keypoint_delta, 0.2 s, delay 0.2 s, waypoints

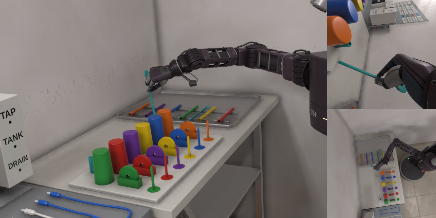R -88 393 1562, -57 69 45, -78 -29 -55, 0, tips 13 29 105, 14 43 105, 6 37 56, -8 35 50, -18 34 45. Base. Camera 555, -3 29 96, 100 9 0

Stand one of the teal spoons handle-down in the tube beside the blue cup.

R502503444468460515468463501t501509497i501494498m500500500r500499501l500500500 B500500500
